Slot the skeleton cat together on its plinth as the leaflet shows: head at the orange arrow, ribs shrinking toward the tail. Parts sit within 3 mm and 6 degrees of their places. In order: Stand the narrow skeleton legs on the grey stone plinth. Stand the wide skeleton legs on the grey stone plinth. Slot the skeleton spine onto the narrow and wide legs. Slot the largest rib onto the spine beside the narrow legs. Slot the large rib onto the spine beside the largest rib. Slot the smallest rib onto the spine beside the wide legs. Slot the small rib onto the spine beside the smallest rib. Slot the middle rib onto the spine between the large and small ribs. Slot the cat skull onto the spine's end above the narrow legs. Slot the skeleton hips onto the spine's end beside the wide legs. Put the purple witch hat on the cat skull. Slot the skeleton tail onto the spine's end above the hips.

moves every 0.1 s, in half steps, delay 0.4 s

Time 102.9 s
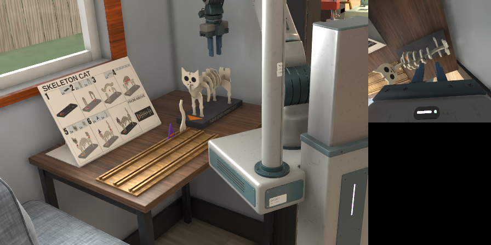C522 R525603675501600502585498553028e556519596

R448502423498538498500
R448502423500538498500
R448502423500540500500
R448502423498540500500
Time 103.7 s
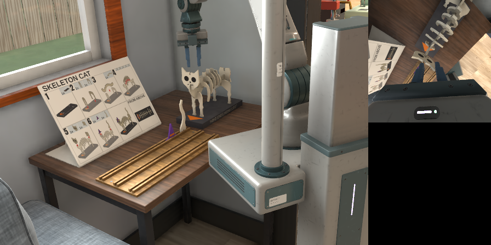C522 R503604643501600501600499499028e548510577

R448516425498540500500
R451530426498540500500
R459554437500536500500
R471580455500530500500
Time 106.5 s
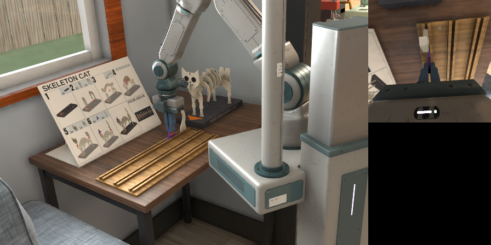C522 R478652609501600500578499438005e521523579

R512400522
R519402537
R528410550
R532418559
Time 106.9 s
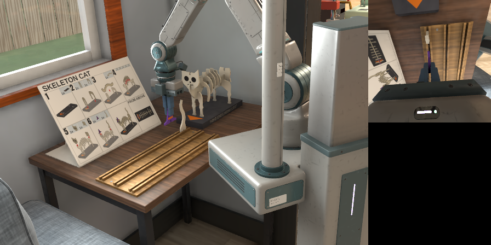C522 R479634609500600500578500438005e528516573

R537424564
R538428570
R541430572
R541430572502498500500
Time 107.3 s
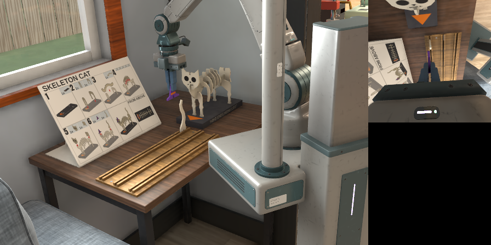C522 R484614617500600500578500438005e538509568

R540440570
R538458568
R529492555
R516526529
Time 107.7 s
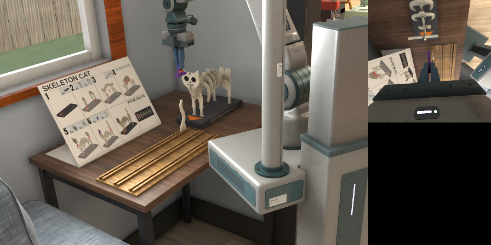C522 R492599632501600500578500438005e544508569

R506542511
R502536502
R502524500
R502516498
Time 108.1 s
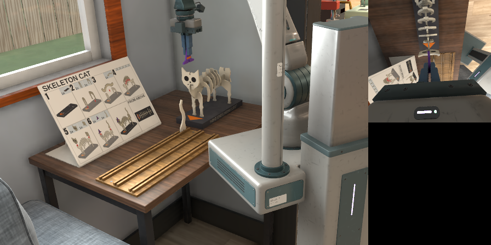C522 R500592644501600501579500438005e546509573

R500510500
hold
hold
hold
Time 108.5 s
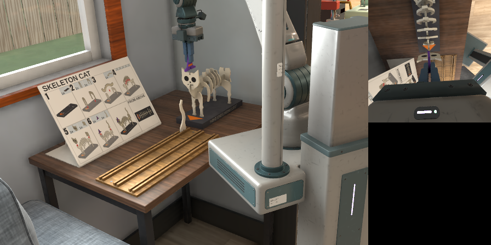C522 R500599644501600501579500438005e545510575

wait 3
R498502500
R498504502
R500508502
R500510500
R500512500
R500512500
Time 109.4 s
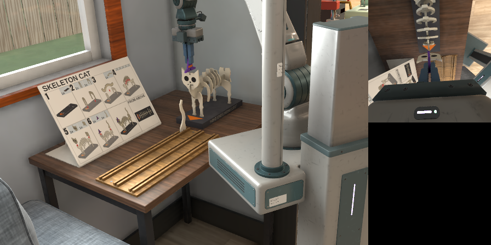C522 R500600644501600501579500438005e544510576

R502512500
R502512500
R500512500
R500512500
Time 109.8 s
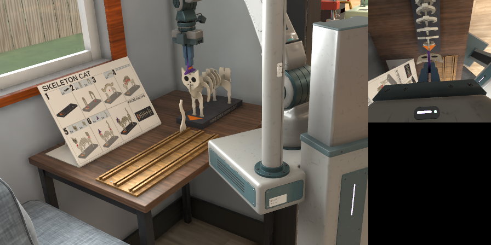C522 R500602645501600501579500438005e544511577

R500510500
R500506500
hold
hold
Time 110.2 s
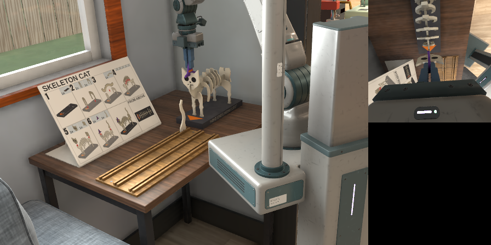C522 R500605645501600501579500438005e543511577

R500500500500500500510
hold
hold
hold
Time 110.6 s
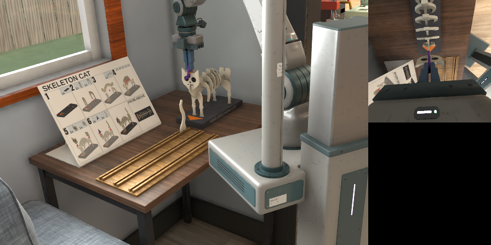C522 R500606645501600501579500438005e543512578

hold
R500486500
R500466500500500500513
R496452489
R489448474
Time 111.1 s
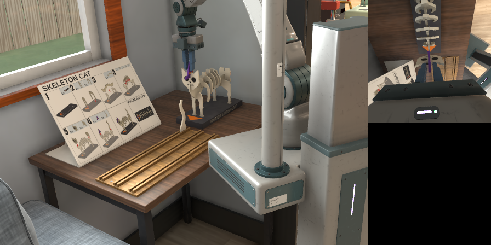C522 R500606645501600501579500438015e543512578

R479480457
R475530444
R474570440
R477584443498502500500
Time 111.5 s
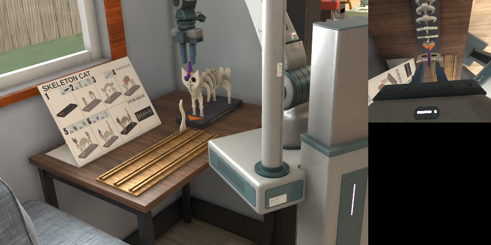C522 R499599643501600501579500438028e544510576

R480588449
R481590457
R485586466
R491582475
